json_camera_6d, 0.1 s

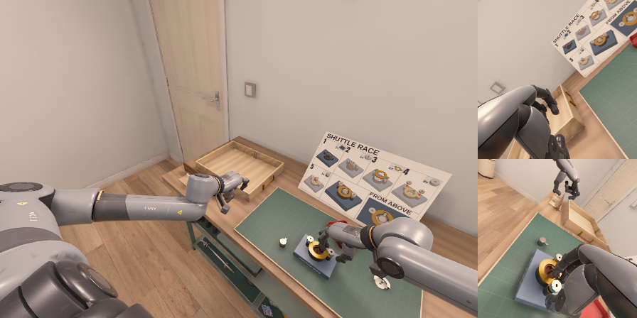R 291 290 565, 0 83 56, -58 -46 67, 30, tips 17 23 123, 26 70 125, 6 70 124, -13 40 66. L -9 132 707, 12 58 81, -64 66 -38, 20, tips 17 -21 108, 26 -72 109, 6 -44 75, -13 -40 66. Camera 1440, 0 -82 -57
{"right": {"position": [0.291, 0.290, 0.565], "rotation": [-0.816, 0.324, -0.479, -0.578, -0.461, 0.673], "gripper": 0.030, "thumb": [0.017, 0.023, 0.123], "index": [0.026, 0.070, 0.125], "middle": [0.006, 0.070, 0.124], "ring": [-0.013, 0.040, 0.066]}, "left": {"position": [-0.009, 0.132, 0.707], "rotation": [0.757, 0.473, -0.450, -0.643, 0.664, -0.383], "gripper": 0.020, "thumb": [0.017, -0.021, 0.108], "index": [0.026, -0.072, 0.109], "middle": [0.006, -0.044, 0.075], "ring": [-0.013, -0.040, 0.066]}}

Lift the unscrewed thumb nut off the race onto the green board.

{"right": {"position": [0.289, 0.292, 0.565], "rotation": [-0.948, 0.174, -0.265, -0.317, -0.537, 0.782], "gripper": 0.030, "thumb": [0.017, 0.024, 0.123], "index": [0.025, 0.070, 0.124], "middle": [0.006, 0.070, 0.124], "ring": [-0.013, 0.040, 0.066]}, "left": {"position": [-0.009, 0.132, 0.707], "rotation": [0.757, 0.473, -0.450, -0.643, 0.664, -0.383], "gripper": 0.021, "thumb": [0.017, -0.021, 0.108], "index": [0.026, -0.072, 0.109], "middle": [0.006, -0.044, 0.075], "ring": [-0.013, -0.040, 0.066]}}
